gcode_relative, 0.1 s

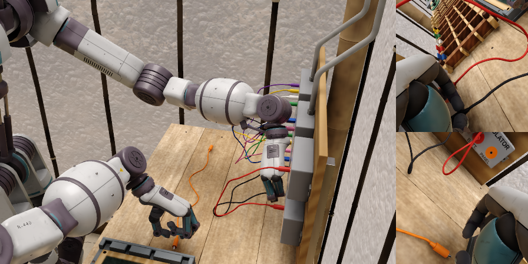R 497 -255 44, 3 -21 -98, 98 -16 7, 11, tips 24 36 133, 26 81 135, 8 54 93. L 788 -147 110, 26 -7 -96, 21 98 -1, 0, tips 25 -43 133, 27 -70 135, 9 -56 78. Base. Camera 571 -1038 872, -1 85 -52, 100 2 0

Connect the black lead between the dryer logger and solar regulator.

T1 G91 G1 X0.0 Y0.0 Z0.0 A0.0 B0.0 C0.0 S11.1
T2 G91 G1 X-0.2 Y-0.2 Z0.5 A-0.4 B-2.1 C-1.1 S0.0
T2 M100 (thumb) -1.0 0.9 1.1
T2 M100 (index) -0.9 0.0 1.0
